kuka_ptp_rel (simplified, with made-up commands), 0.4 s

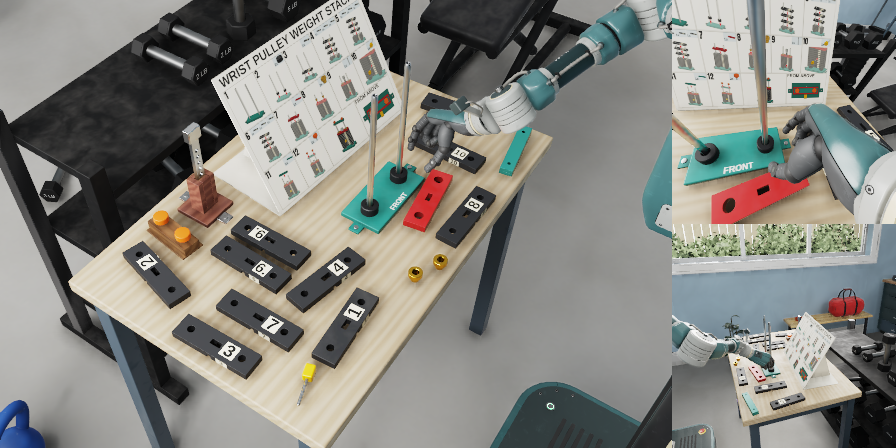R joints 57 52 -95 108 7 -54 130, 542 -125 75, 26 43 -87, 87 -50 1, 34, tips 15 13 124, 15 80 125, 7 43 75, -10 40 66, -22 39 59. Torso joints 729. Base. Camera 54 882 1108, 38 -55 -75, -82 -57 0

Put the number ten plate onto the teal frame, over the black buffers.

PTP_REL {A1 0.59, A2 1.34, A3 0.02, A4 2.21, A5 0.59, A6 -0.89, A7 -0.34}
GRIP(31.7)
SET_thumb({thumb_x -0.4, thumb_y 1.1, thumb_z 0.0})
